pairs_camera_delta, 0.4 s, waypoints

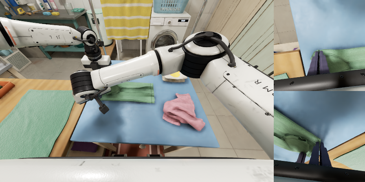R -209 29 497, -26 18 95, -86 41 -31, 4. L -199 -60 570, 1 61 79, 100 2 -2, 4. Base. Head 0 52. Camera 1229, 0 -62 -79

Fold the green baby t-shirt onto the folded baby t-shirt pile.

R: position x=+2 y=+2 z=+5 rotation rx=-0.5 ry=+0.1 rz=+0.0 grip=+2 | L: position x=+2 y=+2 z=+2 rotation rx=-0.5 ry=-0.1 rz=+0.2 grip=-4 | base forward=+0 left=+0 turn_left=+0.0
